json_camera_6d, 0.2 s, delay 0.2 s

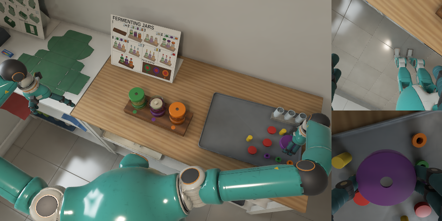R 574 152 1014, 6 46 89, -51 78 -37, 72, tips 0 -46 145, 12 43 147, -12 43 146. L -453 -15 882, 6 45 89, 99 -13 0, 126, tips 0 75 145, 12 -74 147, -12 -74 147. Base. Camera 1088, -7 -45 -89
{"right": {"position": [0.574, 0.152, 1.014], "rotation": [0.860, 0.429, -0.277, -0.508, 0.779, -0.368], "gripper": 0.072, "thumb": [0.000, -0.046, 0.145], "index": [0.012, 0.043, 0.147], "middle": [-0.012, 0.043, 0.146]}, "left": {"position": [-0.453, -0.015, 0.882], "rotation": [-0.116, -0.881, 0.459, 0.991, -0.133, -0.004], "gripper": 0.126, "thumb": [0.000, 0.075, 0.145], "index": [0.012, -0.074, 0.147], "middle": [-0.012, -0.074, 0.147]}, "base": [0.000, 0.000, 0.000]}

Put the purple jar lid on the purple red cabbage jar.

{"right": {"position": [0.482, 0.115, 1.010], "rotation": [0.993, -0.122, 0.002, 0.109, 0.881, -0.461], "gripper": 0.057, "thumb": [0.000, -0.007, 0.136], "index": [0.012, 0.012, 0.141], "middle": [-0.012, 0.013, 0.141]}, "left": {"position": [-0.453, -0.015, 0.883], "rotation": [-0.116, -0.880, 0.460, 0.991, -0.133, -0.005], "gripper": 0.126, "thumb": [0.000, 0.075, 0.145], "index": [0.012, -0.074, 0.147], "middle": [-0.012, -0.074, 0.147]}, "base": [0.000, 0.000, 0.000]}
